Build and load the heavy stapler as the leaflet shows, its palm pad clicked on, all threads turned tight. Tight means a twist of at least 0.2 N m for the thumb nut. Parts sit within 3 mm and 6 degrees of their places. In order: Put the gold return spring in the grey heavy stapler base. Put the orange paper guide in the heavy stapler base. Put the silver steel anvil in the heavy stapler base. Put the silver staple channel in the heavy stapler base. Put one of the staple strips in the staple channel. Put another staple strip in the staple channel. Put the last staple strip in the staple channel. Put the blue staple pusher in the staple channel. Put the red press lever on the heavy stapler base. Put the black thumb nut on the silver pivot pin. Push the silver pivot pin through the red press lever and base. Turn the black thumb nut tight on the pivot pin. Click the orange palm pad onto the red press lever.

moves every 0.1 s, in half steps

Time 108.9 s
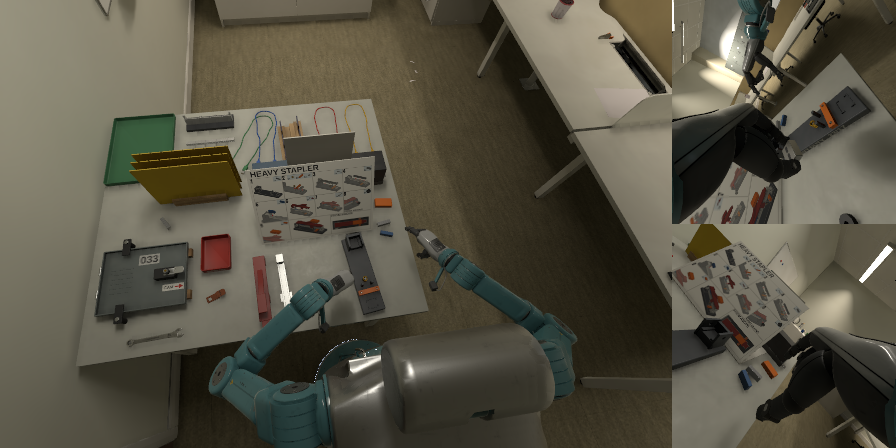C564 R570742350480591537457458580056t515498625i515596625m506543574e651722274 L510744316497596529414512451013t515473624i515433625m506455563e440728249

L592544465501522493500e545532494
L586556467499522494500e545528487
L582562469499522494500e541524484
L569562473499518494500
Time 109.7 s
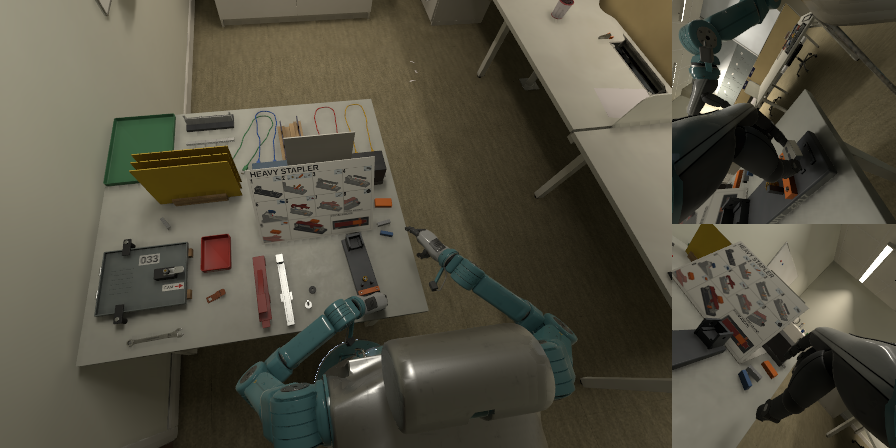C564 R570742350480591537457458580056t515498625i515596625m506543574e651722274 L537765306511595528406519472013t515473624i515433625m506455563e453737245

hold
hold
hold
L498500501
L497504499503498501500
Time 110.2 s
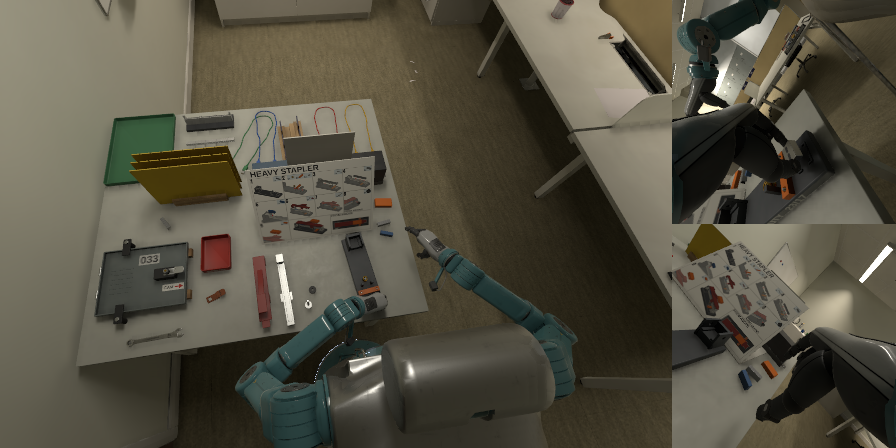C564 R570742350480591537457458580056t515498625i515596625m506543574e651722274 L537765306511595528406519472013t515473624i515433625m506455563e453737245

L499508498
L501508497
L498508501
L495506504
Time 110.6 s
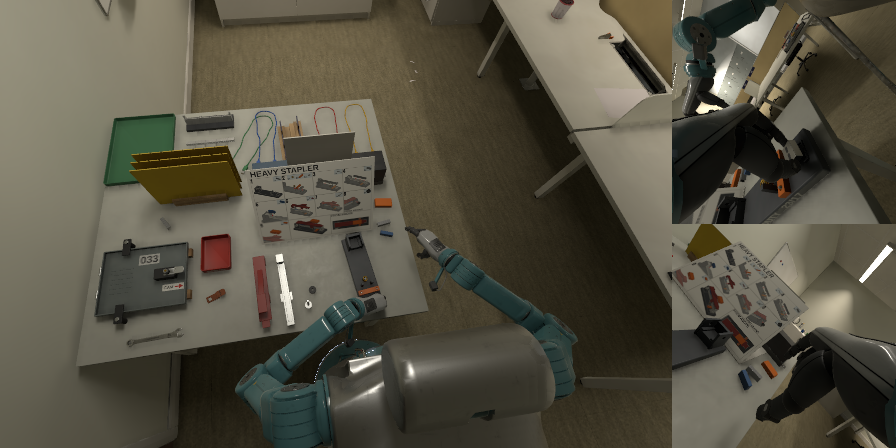C564 R570742350480591537457458580056t515498625i515596625m506543574e651722274 L537767306510595529406519472013t515473624i515433625m506455563e453737244

L497504503502500506500
L500502500508500514500
L504504498514500522500
L507508495516502528500
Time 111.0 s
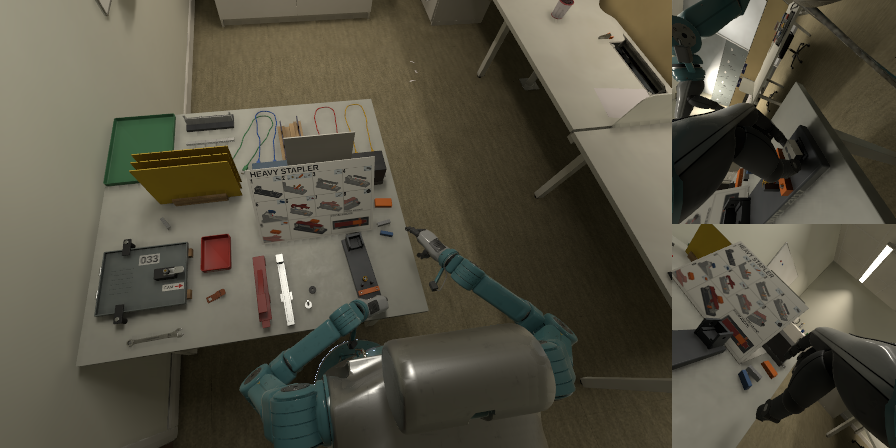C564 R570742350480591537457458580056t515498625i515596625m506543574e651722274 L537768306502594535404512473013t516473624i515433625m506455563e455738244

L507508495514502527500
L506506498510500518500
L504504498506500508500
hold
